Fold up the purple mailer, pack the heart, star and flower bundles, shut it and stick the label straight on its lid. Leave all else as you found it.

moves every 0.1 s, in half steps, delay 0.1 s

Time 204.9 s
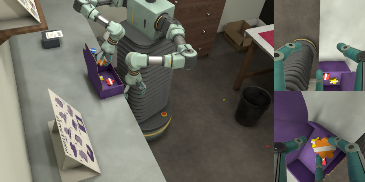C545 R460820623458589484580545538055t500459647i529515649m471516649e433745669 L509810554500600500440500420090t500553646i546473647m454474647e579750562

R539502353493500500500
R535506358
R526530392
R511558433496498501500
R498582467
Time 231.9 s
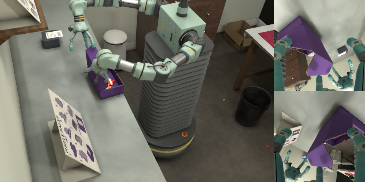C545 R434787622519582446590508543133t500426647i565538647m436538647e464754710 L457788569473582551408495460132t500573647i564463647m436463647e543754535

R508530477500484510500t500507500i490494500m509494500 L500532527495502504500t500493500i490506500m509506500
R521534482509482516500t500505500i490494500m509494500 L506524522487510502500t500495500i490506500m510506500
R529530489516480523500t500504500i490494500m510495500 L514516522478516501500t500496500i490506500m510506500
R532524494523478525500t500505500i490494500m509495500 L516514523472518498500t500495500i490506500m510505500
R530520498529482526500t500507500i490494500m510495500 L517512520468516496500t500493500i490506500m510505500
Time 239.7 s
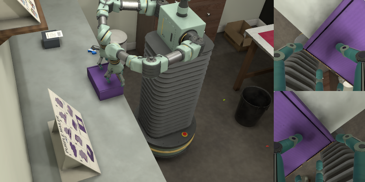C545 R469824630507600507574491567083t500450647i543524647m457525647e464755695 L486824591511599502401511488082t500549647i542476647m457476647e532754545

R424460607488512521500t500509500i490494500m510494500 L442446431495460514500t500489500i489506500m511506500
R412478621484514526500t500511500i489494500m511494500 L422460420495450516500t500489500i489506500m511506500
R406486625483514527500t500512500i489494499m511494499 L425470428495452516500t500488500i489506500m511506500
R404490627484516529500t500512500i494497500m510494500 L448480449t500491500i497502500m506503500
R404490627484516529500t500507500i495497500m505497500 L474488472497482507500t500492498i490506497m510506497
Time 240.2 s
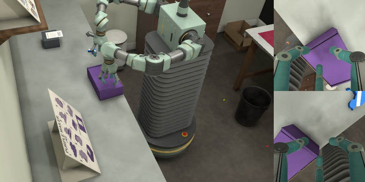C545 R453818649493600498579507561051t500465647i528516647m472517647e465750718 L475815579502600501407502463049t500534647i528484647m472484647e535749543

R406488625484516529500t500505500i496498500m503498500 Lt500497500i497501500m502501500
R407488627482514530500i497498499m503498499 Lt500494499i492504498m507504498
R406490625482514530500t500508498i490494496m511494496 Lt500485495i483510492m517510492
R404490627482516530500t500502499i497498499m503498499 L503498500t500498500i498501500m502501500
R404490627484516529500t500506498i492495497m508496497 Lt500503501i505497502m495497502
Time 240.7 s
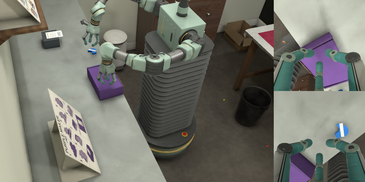C545 R434816673474596488581529551032t500475646i520512645m481511645e473753744 L472814576500600500409500458020t500520644i515491642m485492642e535749543

R404490627484516529500t500497501i504502502m495503502 Lt500508503
R406490625484516529500e554526582
R406490625484516532500e552526571
R406490625484516532500t500499501e551522564
R406492625484516532500
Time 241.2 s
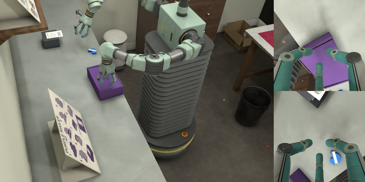C545 R413815699453586481578551537037t500473646i523513646m477513646e486759765 L472814577500600500409500458038t500527646i523486646m477487646e535748543

R406490625482516530500
R400492607484514526500
R390498573488510521500
R397502535493506515500
R427502511497504510500
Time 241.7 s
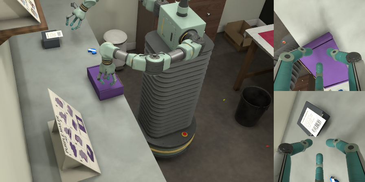C545 R395814716439576478572564526037t500473647i523513646m477514647e490762770 L472814577500600500409500458038t500527646i523486646m477487646e535749543

hold
hold
hold
hold
hold
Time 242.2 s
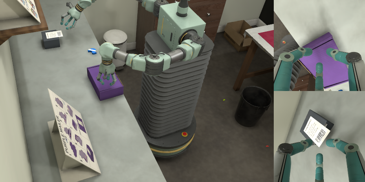C545 R388814717437574478570567525037t500473647i523513646m477514647e486763766 L472814576500600500409500458038t500527646i523486646m477487646e535749543

hold
hold
R503496493 L503500498
L505500496
R505494494
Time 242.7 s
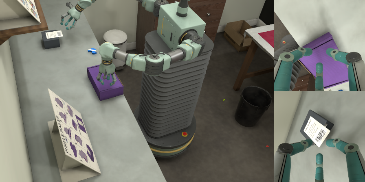C545 R388815717437574478570567525037t500473647i523513646m477514647e486763766 L472814576500600500409500458038t500527646i523486646m477487646e535749543

L503498498
hold
hold
hold
R499526498
R495556496500498500500
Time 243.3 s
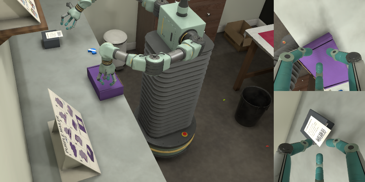C545 R388815717437574478570567525037t500473647i523513646m477514647e486764766 L472814576500600500409500458038t500527646i523486646m477487646e535749543

R491584494
R486590495
R477568492
R466540487e467516455
R457514482
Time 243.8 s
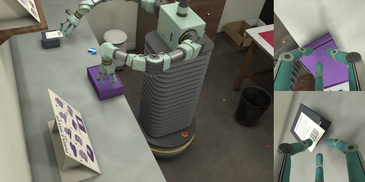C545 R384829715437575477570567525037t500473647i523513646m477514647e483769761 L472814576500600500409500458038t500527646i523486646m477487646e535749543

R456502480
R467496485
hold
R494496495
hold
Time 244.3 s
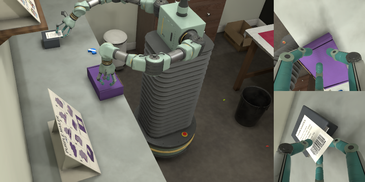C545 R377830713437575477570567525037t500473647i523513646m477514647e478770755 L472815576500600500409500458038t500527646i523486646m477487646e535749543

hold
hold
hold
L503498498
hold
R506494501
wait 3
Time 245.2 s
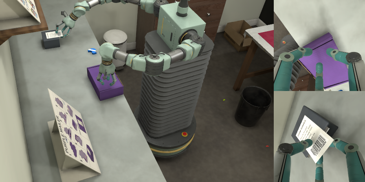C545 R377830713437574478570567525037t500473647i523513646m477514647e478770755 L472814576500600500409500458038t500527646i523486646m477487646e535749543

hold
R503486498t500505500i496498500m504497500
R503476498
R503468498t500506500i496498500m504497500
R504466499t500505500i496498500m504497500
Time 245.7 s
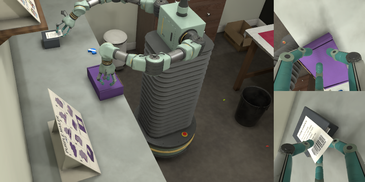C545 R377828713437574478570567525029t500478647i520511646m480511647e478769755 L472814576500600500409500458038t500527646i523486646m477487646e535749543

R504474499t500505500i496498500m504498500
Rt500505500i496498500m505498500
Rt500505500i496498500m505498500
Rt500505500i496498500m505497500
Rt500505500i496498500m505497500
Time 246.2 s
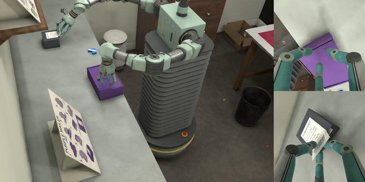C545 R377825713437574478570567525017t500485647i515509647m486508647e478768756 L472814576500600500409500458038t500527646i523486646m477487646e535749543

Rt500505500i496497500m505497500
Rt500505500i496497500m505497500
Rt500505500i496497500m505497500
Rt500506500i495498500m505497500
Rt500500499i495497500m505497499
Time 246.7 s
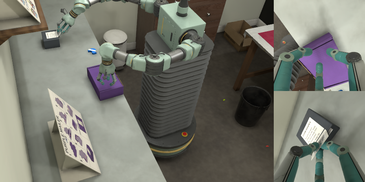C545 R377825713437574477570567525004t500491648i510506647m491505648e478767756 L472814576500600500409500458038t500527646i523486646m477487646e535749543

Rt500500499i495497500m502498499
R504496499t500505498i498498498m505496497
R508490501t500511496i494496496m509495495
R514484502t500515493i490493492m514492491
R519478506t500514493i487491491m516490490
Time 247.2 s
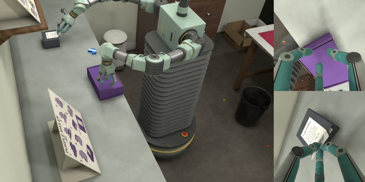C545 R378825713437574477570567525000t500493648i507505647m494505648e479767756 L472815576500600500409500458038t500527646i523486646m477487646e535749543

R525472507i487491491
R537450510t500513493
R551424515m514490490
R565406515
R577402508
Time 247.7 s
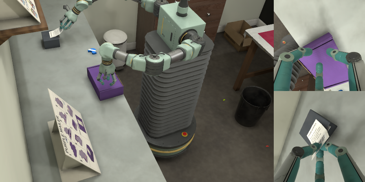C545 R383817715437574478570567525000t500493647i506505646m495505647e482765761 L472814576500600500409500458038t500527646i523486646m477487646e535749543

R591418479500498500500
R599442445
R600466410500496500500
R598482387e489490488
R596492373e477488475
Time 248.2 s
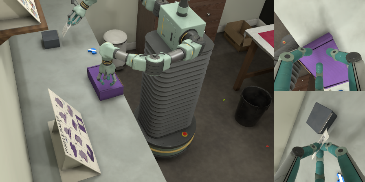C545 R402805706437574477569567526000t500493647i506505646m495505647e489760769 L472814576500600500409500458038t500527646i523486646m477487646e535749543

R595494369500496500500e465482459
R595498369
R594496367
R592496369500496500500
R592496369
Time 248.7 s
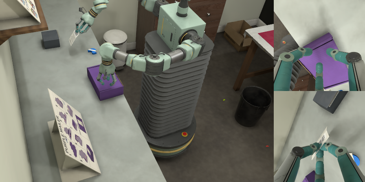C545 R419804681437574476569567528000t500493647i506505646m495505647e482757761 L472814576500600500409500458038t500527646i523486646m477487646e535749543

R592498369
R594498367499496498500e440480393
R594498367e441476377
R594496367499496498500e445474370
R594498367500496500500e449474359
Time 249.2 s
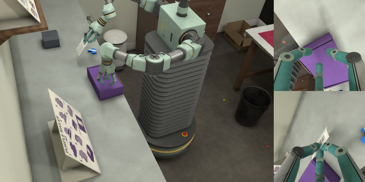C545 R434804659438574474569567529000t500493647i506505646m495505647e473754746 L472814576500600500409500458038t500527646i523486646m477487646e535749543

R594498367
R594498367500496500500
R595496369
R595496369500496500500e489472332
R594498370e505460326
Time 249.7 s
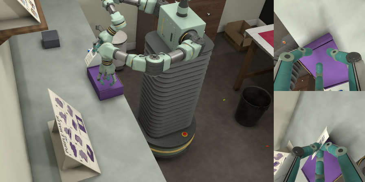C545 R453804631439575473568567530000t500493647i506505646m495505647e465748712 L472815576500600500409500458038t500527646i523486646m477487646e535749543

R594498370500496500500e520446327
R588498377e530456337
R567498409
R541498448
hold
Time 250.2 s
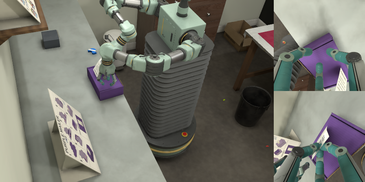C545 R467805610439575472567567532000t500493647i506505646m495505647e469740684 L472815575500600500409500458038t500527646i523486646m477487646e535749543

hold
hold
hold
R503498500
hold
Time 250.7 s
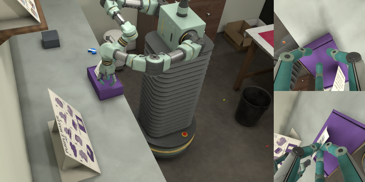C545 R468805609439575472568567531000t500493647i506505646m495505647e469740683 L472814576500600500409500458038t500527646i523486646m477487646e535749543

R501498502
R500500503
hold
hold
hold
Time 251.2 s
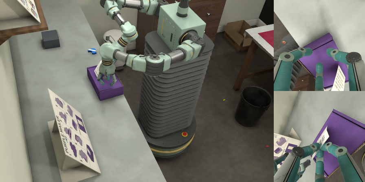C545 R467805609440575472568567531000t500493647i506505646m495505647e469740683 L472814576500600500409500458038t500527646i523486646m477487646e535749543

hold
R494508499498500501500e497506502
R486518498496500501500e498504501
R485524496
R492526499
R512528506
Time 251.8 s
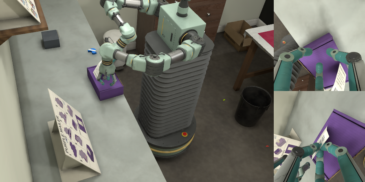C545 R465808609439574471567567530000t500493647i506505646m495505647e469741683 L472814576500600500409500458038t500527646i523486646m477487646e535749543

R531532515
R545544521e505508476
R548554522e508510467
R539558519e506516468
R527554513
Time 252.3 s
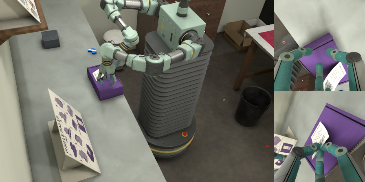C545 R471816611439574471567568530000t500493647i506505646m495505647e469743680 L472815576500600500409500458038t500527646i523486646m477487646e535749543

R517550510
R513544508e501522482 L499498508
R509530506e502512486 L484500536
L469502570
L457506598498500501500
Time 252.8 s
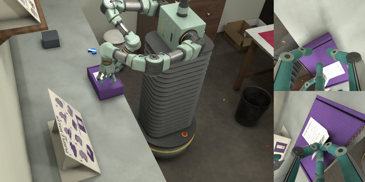C545 R474825612439574471567567530000t500493647i506505646m495505647e470746676 L471815578500600500409500458038t500527646i523486646m477487646e534749544

R502500503 L450508611
L449508616
L451512612
L462530601500500503500
L477546584
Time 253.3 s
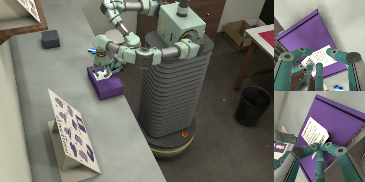C545 R474825613439574471567567530000t500493647i506505646m495505647e470746675 L462817598500600499409500458038t500527646i523486646m477487646e522750558

L488544555
hold
hold
hold
hold
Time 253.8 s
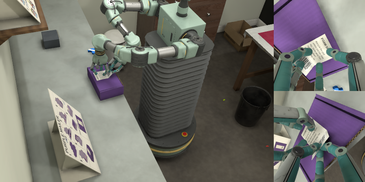C545 R474825613439574471567567530000t500493647i506505646m495505647e470746675 L459823606499600499409499458038t500527646i523486646m477487646e517755566

hold
R501498502
hold
L504496502
hold
